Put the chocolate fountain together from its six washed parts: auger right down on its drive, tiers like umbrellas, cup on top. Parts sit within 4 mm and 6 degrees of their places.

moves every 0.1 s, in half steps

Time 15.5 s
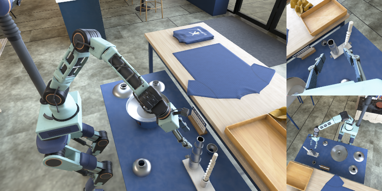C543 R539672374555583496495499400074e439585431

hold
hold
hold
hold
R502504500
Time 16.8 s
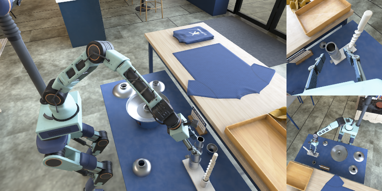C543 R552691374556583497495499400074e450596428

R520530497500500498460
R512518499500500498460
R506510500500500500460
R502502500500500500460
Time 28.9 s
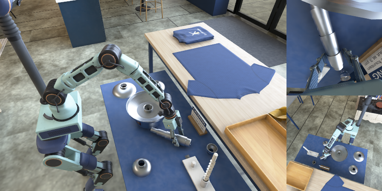C543 R542734413531594484547500588062e458607436

hold
R500500500
hold
hold
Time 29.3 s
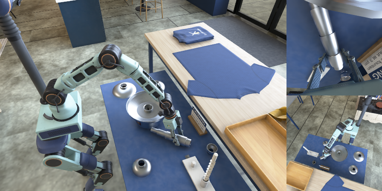C543 R542734413530594484547500588054e458607436

hold
hold
R498498494
R495496486
R487488471
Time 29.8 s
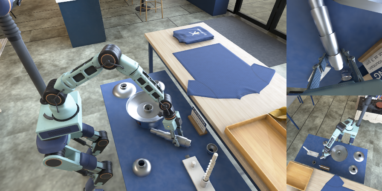C543 R541733411530594484547500588054e458607435

R480478455e484476461
R471466445502500502500e475466445
R463454440504500506500e467462433
R455440444507504514500e461460434
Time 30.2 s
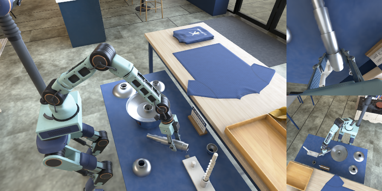C543 R534726398527595485547500588055e453600424

R452430452511508520500e461464446
R454428464513512523500
R457432478515514525500
R464438494517516527500
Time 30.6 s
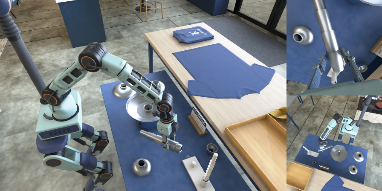C543 R524711391509599494555500583054e446594415

R468442503519518525500
R470446509519520525500
R471450513521520525500
R473454521521520523500
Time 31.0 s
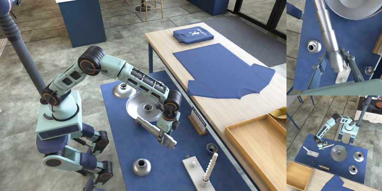C543 R517700393491599509567500574054e446595411

R473456525521522521500
R473454531523522521500
R474456533523522521500
R476460535523520519500
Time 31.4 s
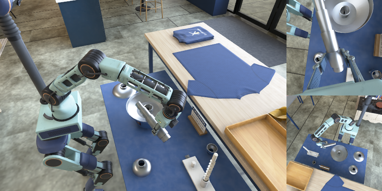C543 R511690400479594527579500562054e446597408

R478462541525520519500
R478466545527520519500
R478470547527520517500
R480470551527522515500
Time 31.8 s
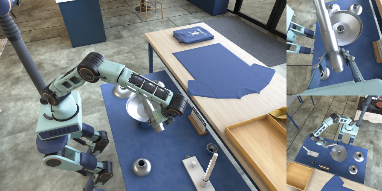C543 R506684410473583549588500548054e446599404

R480472553527522513500
R483478555527520513500
R485482555529520513500
R487486557529520511500
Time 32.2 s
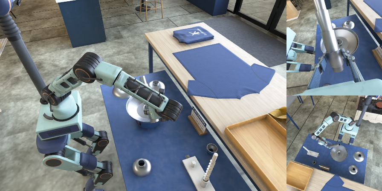C543 R503679422476569568594500533054e443597402

R487488557530520509500
R487492557530520507500e490492492
R489496557528522507500
R489502559528522507500
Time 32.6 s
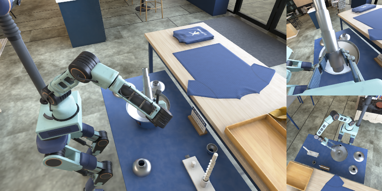C543 R500678435486551585599499517054e440595400

R491506560528522505500
R491512562526522501500
R491520566524524501500
R493530564520522501500
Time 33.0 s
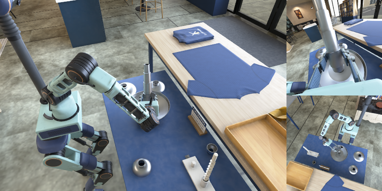C543 R498682450501533594600499499054e438595397

R495538556514518499500
R496542542506512500500
R497540524502506500500
R499528512
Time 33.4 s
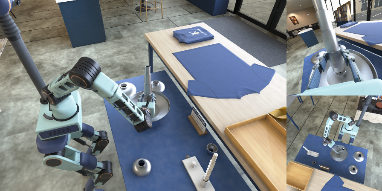C543 R498691458509528596600500491054e441598395

R498516504
hold
hold
hold
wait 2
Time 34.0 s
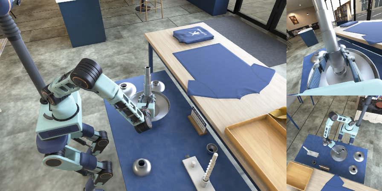C543 R498692458509529595600499491054e442600395

R500502498504502500500
R500504498506502500500
R500504498508500500500
R500504498510500498500
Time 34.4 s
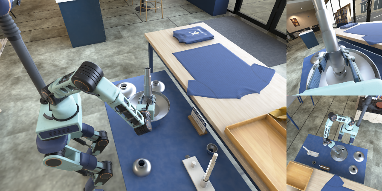C543 R498693458509524597600500491054e443602393

R500504498512500497500
R500504498512500499500
R500506500512500499500
R500508500510500500500
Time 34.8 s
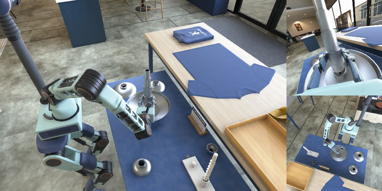C543 R498695457509516598600499491054e445608389

R498512498506500500500
R498516500
R500518500
R500518500
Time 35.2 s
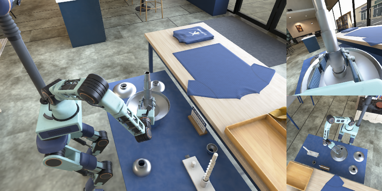C543 R498699457509514599600500491054e447612388

R500512500502500500500
R500506500
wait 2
R500502496
hold
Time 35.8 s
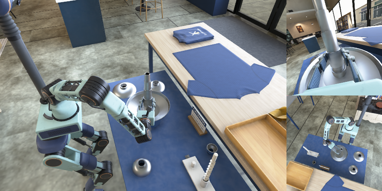C543 R498700458509513599600500491054e448614387

hold
R500504496
R500508494
R500512492498500500500
R500512490494502500500
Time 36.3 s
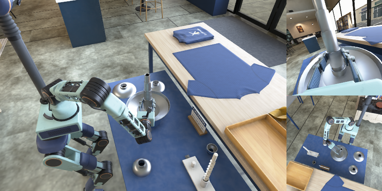C543 R498702458509513599600500491054e448616387

R499514488492502500500
R499516488492500500500
R499514488
R500510490
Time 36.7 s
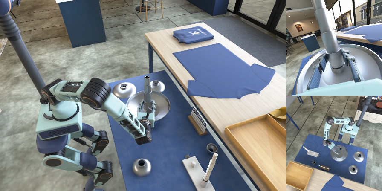C543 R498704457509515598600499491055e449616387

hold
hold
hold
R500506498498500500530
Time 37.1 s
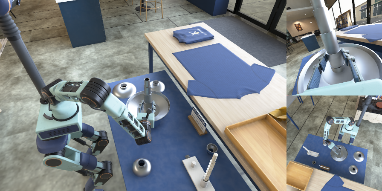C543 R498704456509516598600500491055e448616387

hold
R500504498498500500500
hold
hold
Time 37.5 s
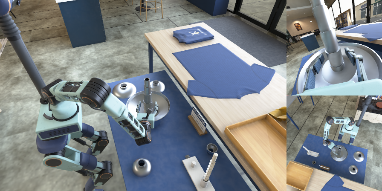C543 R498705456509517598600500491085e448616387

hold
R500498500
R500494496502500500500
R499488488504500500500
R497480470
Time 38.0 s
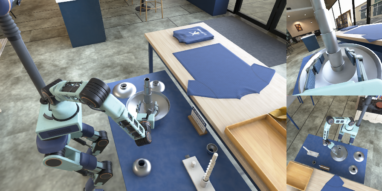C543 R497704454509516598600500491085e448616386

R496472452e484482493
R497462432500502500500e476474491
R500456420498504500500
R512450415496512500500
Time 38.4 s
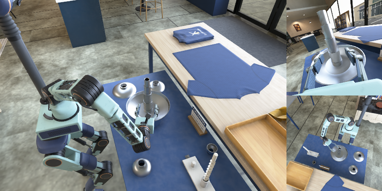C543 R497695438512517598599500488085e442611384

R522448419492520500500
R529452431490526502500
R535456438488530503500
R538462448486532505500
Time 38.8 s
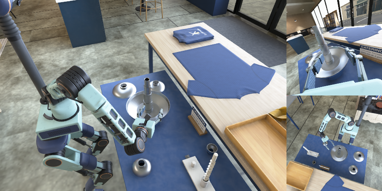C543 R504684423532526591594499467085e433600384

R536466454486534505500
R534468458488532505500
R534468456488532507465
R536468456488534509500
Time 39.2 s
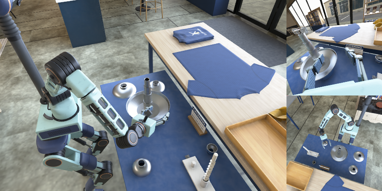C543 R512677414551536578584499445082e425589390

R538470458488534509500
R538472458488534509500
R538472458488532509500
R536472456490532510500
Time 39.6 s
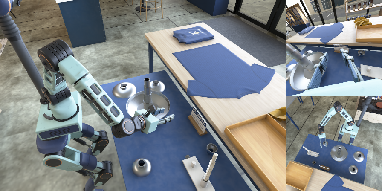C543 R520670404566546559567499426050e419581398

R538474454490534510500
R536476454490534510500
R536478454493534512500
R536480450493532512500
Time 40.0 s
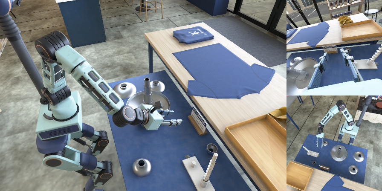C543 R528665394574555538546500411050e416576405

R536480448493532512500
R534482448495532512500
R532484448495534512500
R530486449497534514500
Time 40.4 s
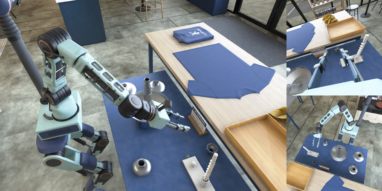C543 R536661382575564518523499403050e417575410

R530486449497532514500
R530490449497530512500
R530490447499530512500
R531490440501528512500
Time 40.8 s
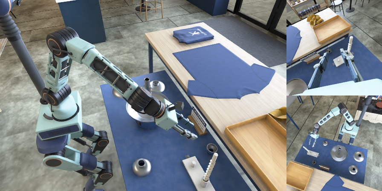C543 R542659371570571500501499400050e423576414

R535490432500528510500
R535492426500524508500
R533492430500518506500
R527494441500510504500
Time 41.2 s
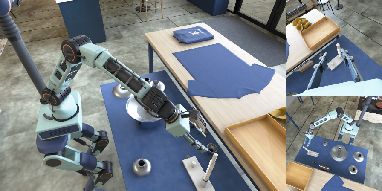C543 R550657355564576490486499401050e434584413

R522496457500504502500
R513496471
R505496484
hold
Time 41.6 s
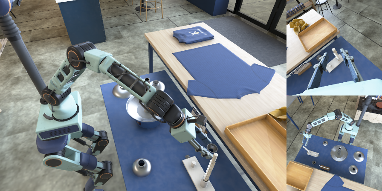C543 R552656350564576490485499401050e438589409

R502500500
hold
hold
hold
R502504500
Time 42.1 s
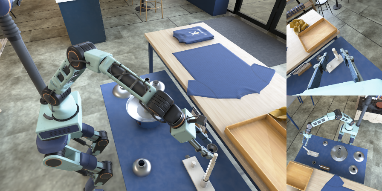C543 R553656350564576490485499401050e438589409

R506512500
R516526499
R526538499
R530542499500502500500
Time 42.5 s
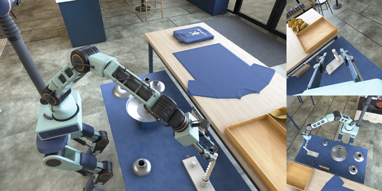C543 R557663350564576490485499401050e441592408

R530540497
R526532497
R520524497500500500460
R512514497500500500460
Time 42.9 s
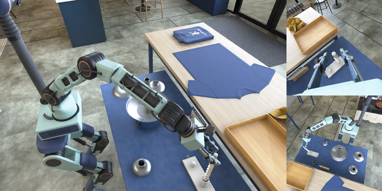C543 R562669349564576489484499401046e446598406

R506508500500500500460
R502502500500500498460
hold
hold
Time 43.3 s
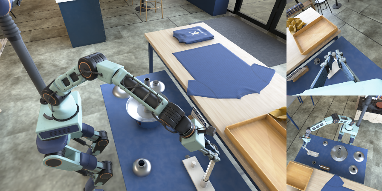C543 R562670349564576489484499401015e447599406

hold
R502494500
R500484500
R500466500
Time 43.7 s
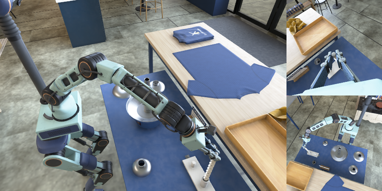C543 R562667349564576489484500401014e447598406

R500450500
R500440500e500494510
R500436500
R500430504
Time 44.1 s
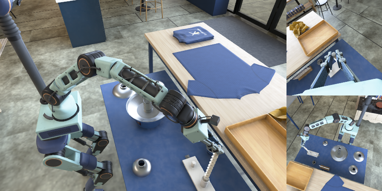C543 R562654349564576489484500401014e446597408

R496422506
R491414520500502500500
R486408533
R478408545500504500500
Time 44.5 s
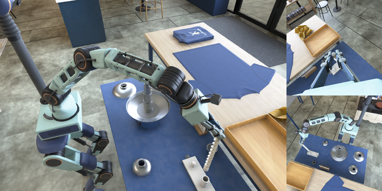C543 R560635355564576488483499401014e443593411

R472414551500508500500
R469418560500508500500
R467420564500508500500
R465426564500510502500
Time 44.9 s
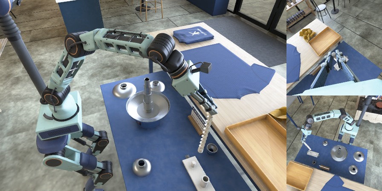C543 R553617368563576484476499403014e435583421

R463432566500512502500
R463432570500512500500
R459434572500512500500
R459436572502512502500
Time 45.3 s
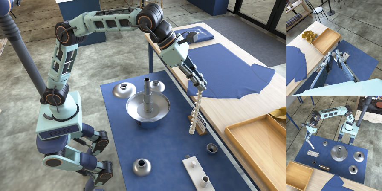C543 R544602383561576478467499406014e425575431

R459438572502510502500
R457440574500510500500
R454442576500512500500
R454446578500512500500
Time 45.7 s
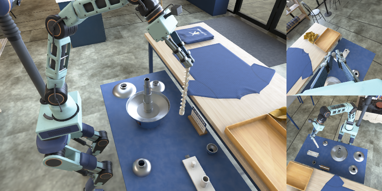C543 R534588400559576473459499409014e415571438

R456450576500512502500
R454454580500510502500
R452456582500510500500
R452460582500512500500
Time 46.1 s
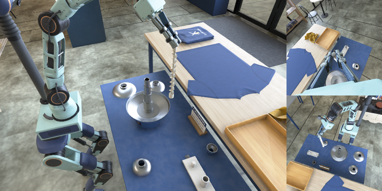C543 R523578417557575468451499413014e407568442

R452464584502512502500
R450468586502510502500
R448474587500510500500e481498527
R446482589500510500500
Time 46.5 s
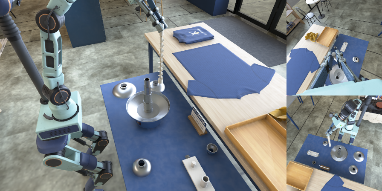C543 R511572436554576463444500417014e402567447

R448490591500508502500
R448500587500506502500
R450512584500504502500
R457524570500504502500
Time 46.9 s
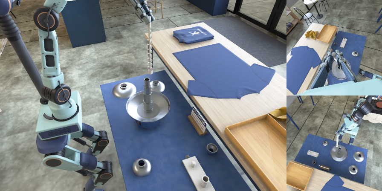C543 R500572455553576461440500420014e397567450

R468534554
R480540535
R487538519
R494528506
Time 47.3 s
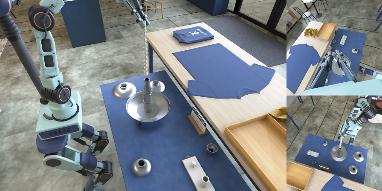C543 R496580461552576460440500420014e393566448

R500516502
hold
R500502500
hold
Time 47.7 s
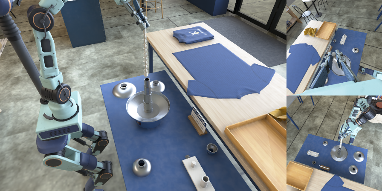C543 R496582461552576461440500420014e392566447

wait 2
R502502500
R502506500
R504514498
R504518498
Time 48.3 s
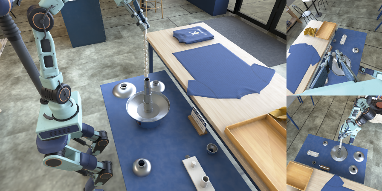C543 R497583461552576461440500420014e392565446

R502520500
R500522500
R500520500
R500518500
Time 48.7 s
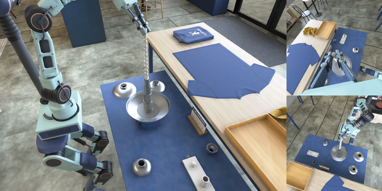C543 R497588461552576461440500420014e391565444

R500512502
R500506502
R500502500
hold
